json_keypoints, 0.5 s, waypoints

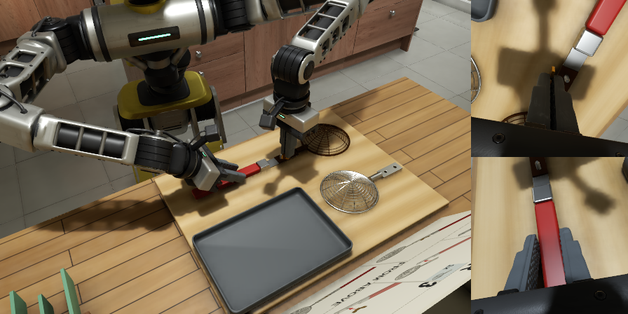R 408 99 892, -15 75 -64, 98 21 1, 23. L 407 220 921, 0 0 -100, -92 -40 0, 2. Base. Camera 952 -34 1468, -71 18 -69, 29 96 -5
{"right": {"points": [426.7, 8.8, 969.0, 387.3, 94.9, 892.2, 429.3, 103.7, 892.6]}, "left": {"points": [407.5, 220.1, 1041.0, 397.1, 215.7, 921.1, 417.4, 224.6, 921.0]}, "base": [0.0, 0.0, 0.000]}

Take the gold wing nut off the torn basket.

{"right": {"points": [425.9, 8.8, 966.6, 397.2, 96.7, 889.4, 417.0, 100.9, 889.6]}, "left": {"points": [442.8, 227.6, 1016.0, 432.8, 225.1, 896.0, 452.5, 229.5, 896.0]}, "base": [-0.2, 0.0, 0.000]}
